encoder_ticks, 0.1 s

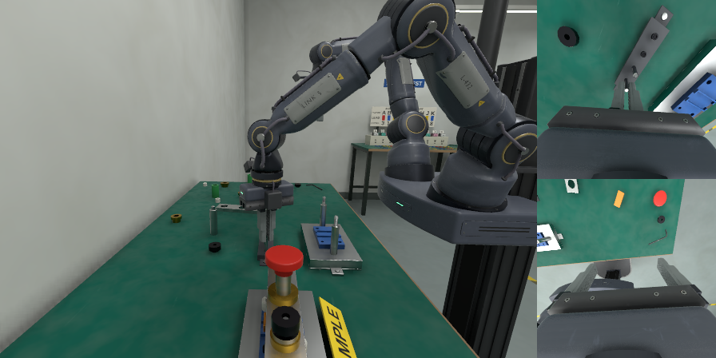R joints -2 7 12 100 -21 80 19, 391 -213 314, 0 0 -100, 0 -100 0, 110. L joints 7 51 3 79 -29 52 -52, 562 252 53, 0 0 -100, -90 -43 0, 7. Torso joints 507. Base. Camera 540 787 314, 3 -97 -23, -100 -4 1
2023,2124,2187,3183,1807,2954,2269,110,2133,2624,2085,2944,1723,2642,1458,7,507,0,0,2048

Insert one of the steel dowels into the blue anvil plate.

2023,2124,2187,3184,1807,2954,2269,110,2130,2612,2087,2945,1725,2654,1458,0,507,0,0,2048
